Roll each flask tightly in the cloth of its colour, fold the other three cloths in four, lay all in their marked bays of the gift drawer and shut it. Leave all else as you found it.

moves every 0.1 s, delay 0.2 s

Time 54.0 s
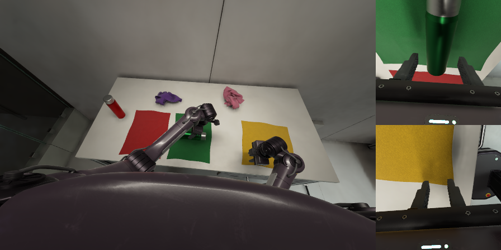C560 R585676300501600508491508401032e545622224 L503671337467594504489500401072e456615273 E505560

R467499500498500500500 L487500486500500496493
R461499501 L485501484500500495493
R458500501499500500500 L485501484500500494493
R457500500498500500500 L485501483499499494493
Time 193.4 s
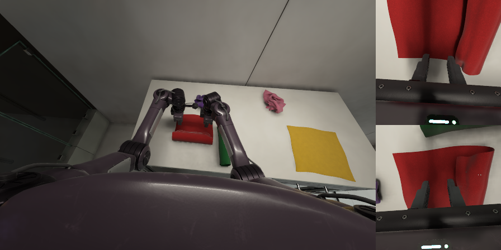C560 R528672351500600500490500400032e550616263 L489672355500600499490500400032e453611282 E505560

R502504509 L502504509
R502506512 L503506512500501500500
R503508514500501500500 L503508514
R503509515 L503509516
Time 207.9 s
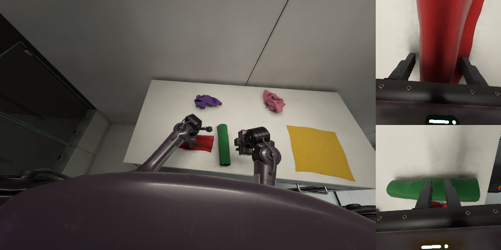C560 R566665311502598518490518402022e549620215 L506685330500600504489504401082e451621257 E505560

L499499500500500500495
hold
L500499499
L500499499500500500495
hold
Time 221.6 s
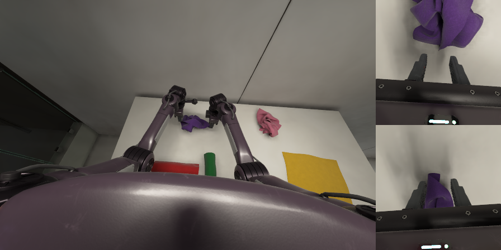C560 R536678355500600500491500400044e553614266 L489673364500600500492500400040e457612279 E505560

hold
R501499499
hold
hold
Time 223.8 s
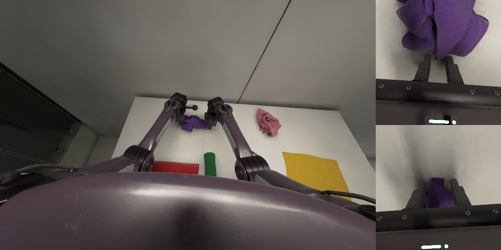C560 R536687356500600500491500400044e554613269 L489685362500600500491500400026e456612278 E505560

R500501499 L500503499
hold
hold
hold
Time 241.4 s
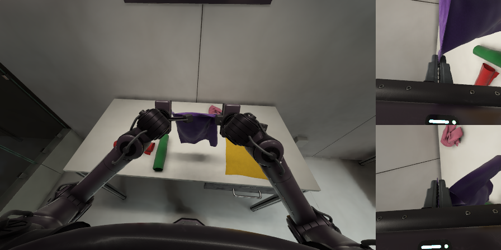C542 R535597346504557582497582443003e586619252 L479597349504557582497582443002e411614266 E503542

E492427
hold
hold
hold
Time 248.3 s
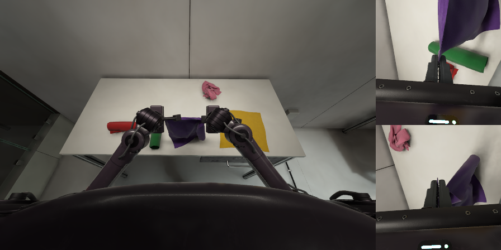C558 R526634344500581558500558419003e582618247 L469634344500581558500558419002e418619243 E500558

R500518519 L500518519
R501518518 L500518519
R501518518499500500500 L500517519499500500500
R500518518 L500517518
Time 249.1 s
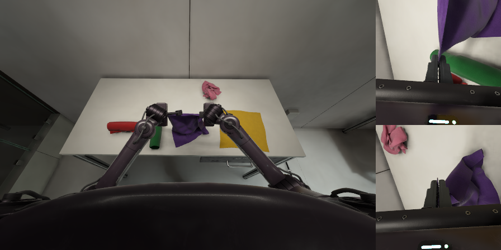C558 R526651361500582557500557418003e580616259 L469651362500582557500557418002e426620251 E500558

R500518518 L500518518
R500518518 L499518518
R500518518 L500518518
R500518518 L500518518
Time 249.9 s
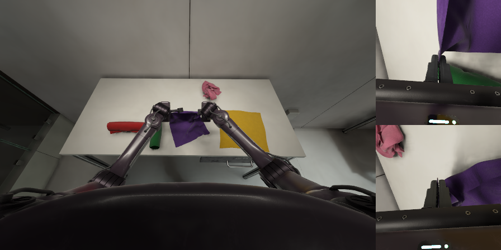C558 R526668379500582557500557418003e574612271 L469668379500582557499557418002e434618264 E500558

R501517519 L500517519
R500517519 L500517519
R500516519 L500516519
R500515518 L499515518
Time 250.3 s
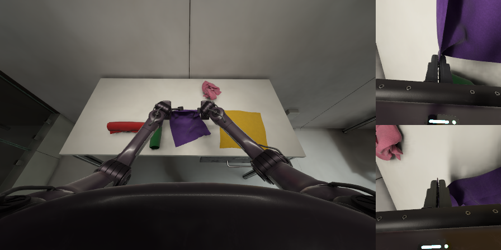C558 R526677388500582557500557418003e567609278 L469677388500582557500557418002e438614273 E500558

R500512515 L500512514
R501509511 L500509511
R501505506 L499505507
R500503502 L500502503
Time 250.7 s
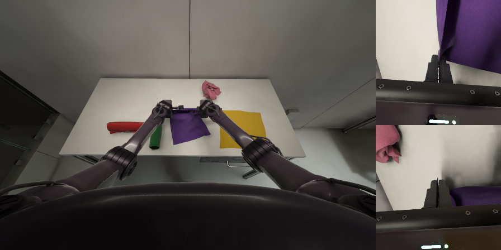C558 R526683396500582557500557418003e559604286 L469683396500582557500557418002e444608281 E500558

R501500500
hold
hold
hold
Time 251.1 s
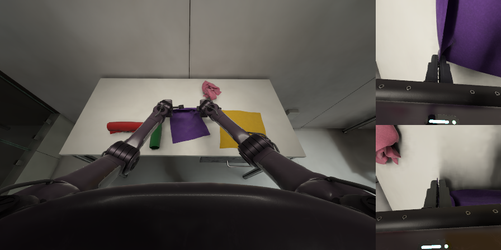C558 R526684397500582557500557418003e557603287 L469684397500582558499558418002e445607283 E500558

R501500499500500500532
R501501500
R502501501
R504502502
R505501504
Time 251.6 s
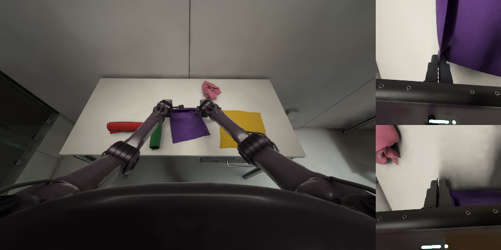C558 R526685398500582557500557418004e556602289 L469684397500582558499558418002e445607283 E500558

R506498507
R509499508
R509499507e478476518
R508495505499500500500e483480514
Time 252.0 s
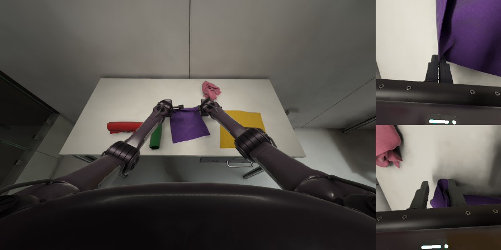C558 R529685402500582557500557418035e551596294 L469684397500582558500558418002e445607284 E500558

R507492502498500500500e492486509
R507489499498500500500e504497502
R505486497498500500500e513507496
R506486495498500500500e514509496
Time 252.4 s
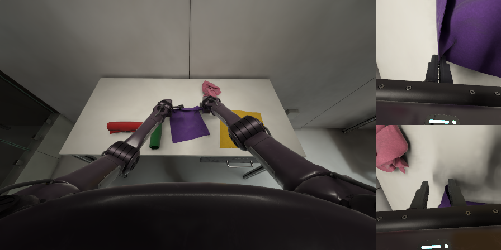C558 R532684404500583555500555417035e548590297 L469684397500582557500557418002e445607283 E500558

R506486495498500500500e511504498
R506486495497500500500
R505488493496500500500
R504489492497500500500
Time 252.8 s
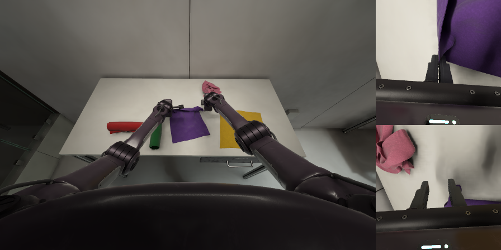C558 R533679405500585552500552415035e555595295 L469684397500582558499558418002e445607283 E500558

R504489491497500500500
R504489489496500500500
R503489489497500500500
R503492488497500500500
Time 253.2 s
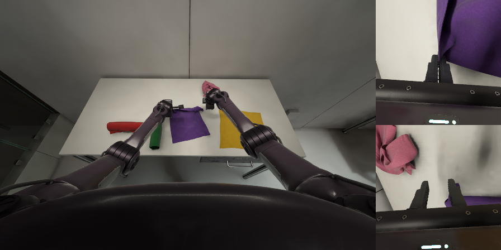C558 R535675402500588548500548412035e560598292 L469684397500582558499558418002e445607283 E500558

R502492489497500500500
R501493490498500500500
R502495492
R501496494499500500500
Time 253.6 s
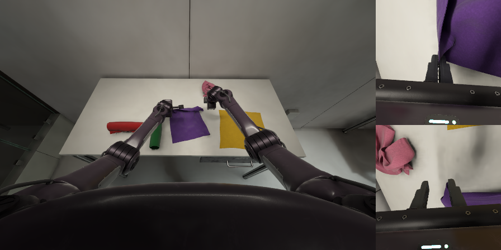C558 R536671397500590544500544410035e563601289 L469684397500582558499558418002e445607283 E500558

R500497495
hold
hold
hold
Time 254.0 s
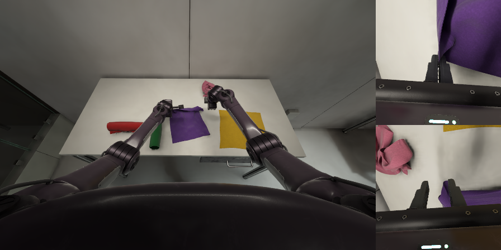C558 R537670396500590543500543410035e564602288 L469684397500582558499558418002e445607283 E500558

L500499498
L501499497 B501501500
L502499496 B503502500
L502499494 B504503500
L502499493 B505504500
L503499492 B507505500
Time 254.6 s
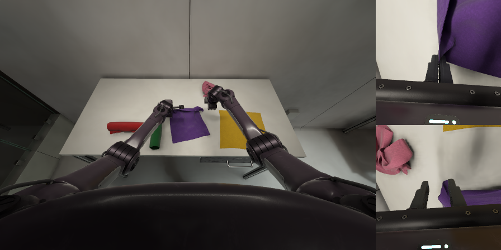C558 R537670396500590543500543410035e563602288 L470684397500582558499558418002e444608283 E500558

L505499491 B508506500
L506499490 B509506500
L507499488 B510507500
L508499487 B511508500
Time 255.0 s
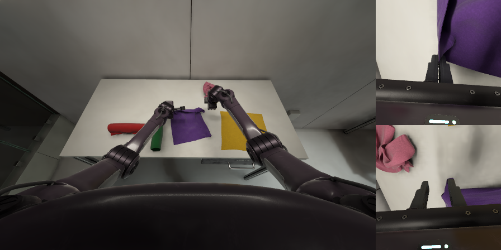C558 R537670396500590543500543410035e563602289 L472684393500582557499557418002e444610280 E500558

L508499487 B511509500
L507499487 B511509500
L508499487 B512509501
L509499486 B513509501
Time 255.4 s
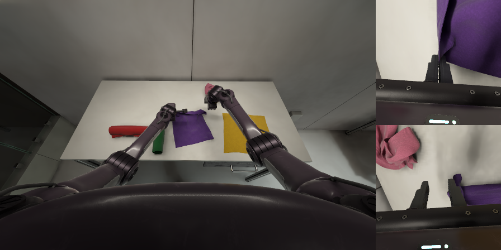C558 R537670396500590543500543410035e563602288 L476684388500582558500558418002e442613275 E500558

L509499486 B513509500
L509500486 B513509500
L509499487 B513510500
L509499486 B512510500
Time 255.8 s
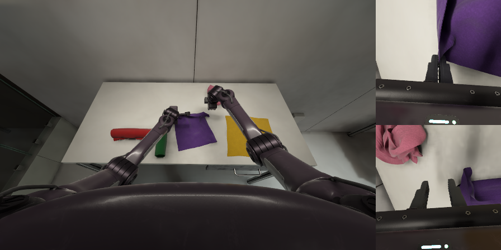C558 R537670396500590543500543410035e563602289 L480684382500582558499558418002e442615271 E500558

L508499487 B512509500
L507499487 B511508500
L508499488e505502495 B511508500
L508499489 B510507500
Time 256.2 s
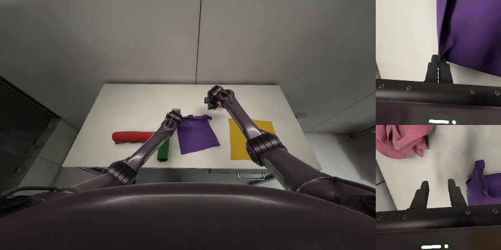C558 R537670396500590543500543410035e563602289 L484684377500582558500558418002e442617267 E500558

L507499490 B509506500
L505499491 B508506500
L505499492 B507505500
L503500494 B505504500
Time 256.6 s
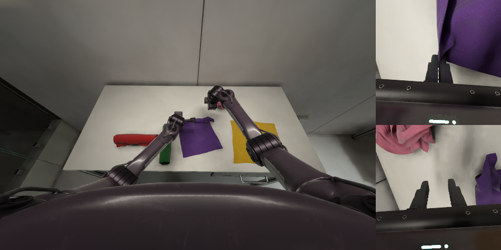C558 R537670396500590543500543410035e563602288 L487684373500582558500558418002e442618264 E500558

L502499495 B504503500
L502498495 B503503500
L501499497
hold
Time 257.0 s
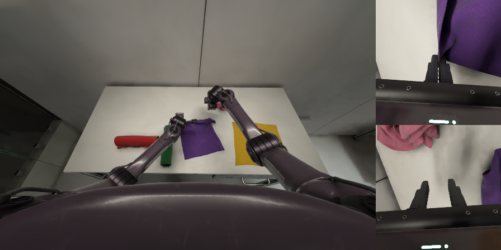C558 R537670396500590543500543410035e563602288 L488684371500582558500558418002e442619263 E500558

hold
hold
R500499495500501500488
R498498490499502501500 L499499499499499500500
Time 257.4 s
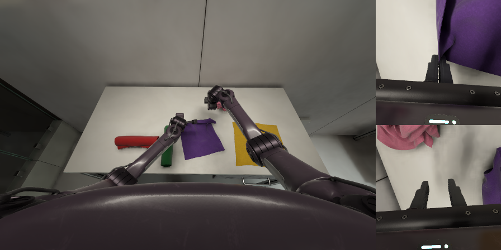C558 R537670396500590543500543410035e563602288 L489684370500582558499558418002e443619263 E500558

R497499482498505502500 L499499499498499499500
R496500474497507502500 L500499499497499499500
R495500466497509503500 L500499498496498499500
R494499461496511504500 L499498498496497499500
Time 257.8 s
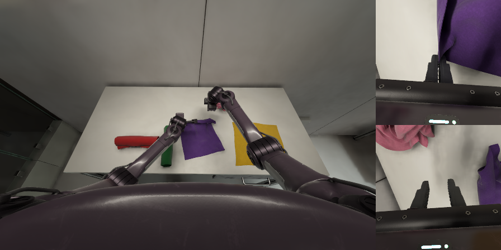C558 R536670390501591541494541409022e565607282 L488684370500583556501556417002e444618263 E500558

R493500458495512504500 L499499498495497498500
R490500456495513504500 L500499499495497498500
R489500456494514504500 L499499499494498499500
R488500457494514505500 L499498500494497498500
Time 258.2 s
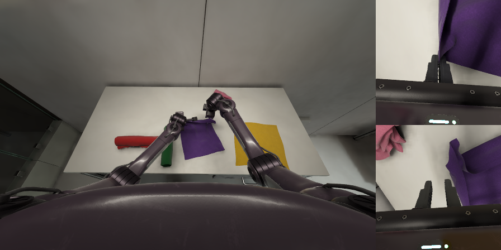C558 R533670373502594535476534409023e565615269 L488684371500587550505550414002e446618265 E500558

R487501458494515505500 L500499499494497498500
R487501458494515505500 L499500498494497498500
R486500460494515505500 L500499499495497498500
R485500463494516504500 L500498499495497498500
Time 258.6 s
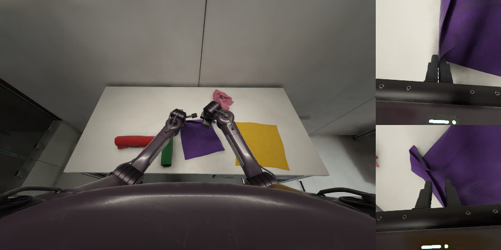C558 R528670355501597526454524414023e561621255 L488684371500591542510542410002e449617268 E500558

R485502466495516503500 L500498499495497497500
R485503468496516502500 L500499499495498496500
R485505469495516501500 L499500499495498496500
R484506469495516501500 L500499499495497497500
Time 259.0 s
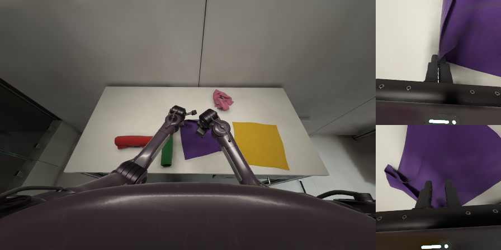C558 R521671339501598518433514427023e559623246 L489684371502594535516534407002e452615270 E500558

R483507471496516502500 L500498499495497497500
R483509472496516502500 L499499499495498496500
R481511473496516502500 L500499498496498496500
R480511474495516502500 L500499499496498496500
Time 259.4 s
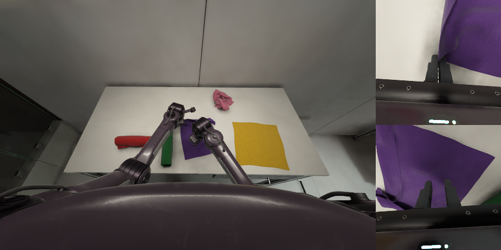C558 R514674326502599511417508445023e559623241 L488684371506596528521526406002e455614272 E500558

R480512476495516502500 L499499499495498496500
R480512479496515501500 L499498499495498497500
R482510483497513501500 L500499498496498497500
R486507487498510501500 L500499499497498497500
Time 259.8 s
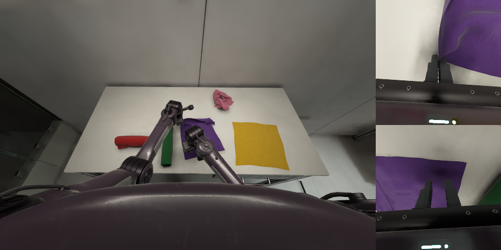C558 R505680315501600504406503467023e557623239 L489683371511597521525518405002e457612274 E500558

R491505491498506501500
R495503495499504501500
R497501497
R499500498
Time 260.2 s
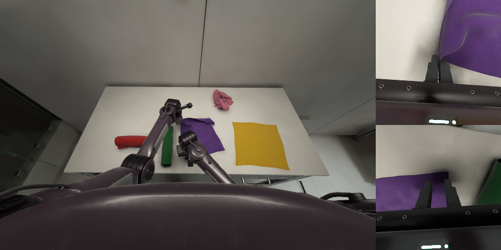C558 R500683311501600500402501480023e555623238 L489683371514597518527514405002e458611275 E500558

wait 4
R500500499
hold
hold
hold
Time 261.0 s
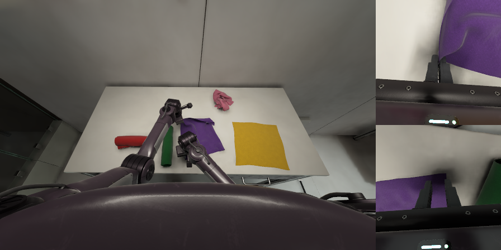C558 R500683310500600500402500481023e555623238 L489684371514597518527514405002e458611275 E500558

R500501500
R500503500
R500505501
R500506501
R501507501
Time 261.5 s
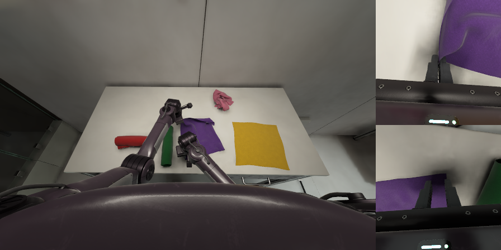C558 R499685311500600500402500481023e555623239 L489684371514597518527514405002e458611275 E500558

R501506501
R500505500
R500504500
hold
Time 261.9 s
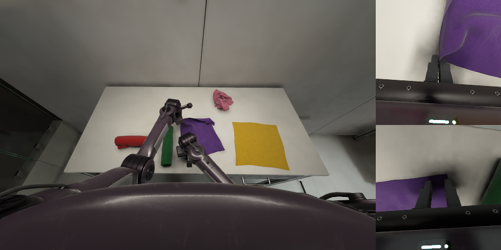C558 R500688311500600500402500481023e554623239 L489684371514597518527514405002e458611275 E500558

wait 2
R500500499
R500502499
R500503499
R500503499
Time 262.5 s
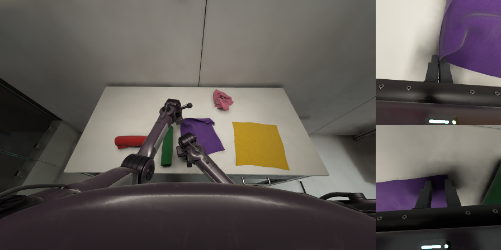C558 R500689312500600500402500481023e554623239 L489684371514597518527514405002e458611275 E500558

R500504499
hold
hold
R501503499499500500500
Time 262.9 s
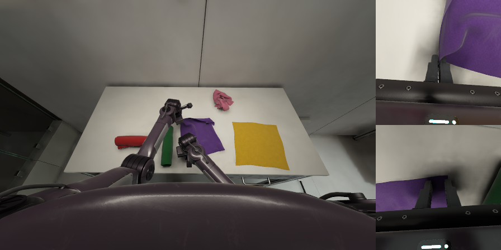C558 R499689312500600500402500481023e553623240 L488684371513597518527514405002e458611275 E500558

hold
hold
hold
R501503498500500500493
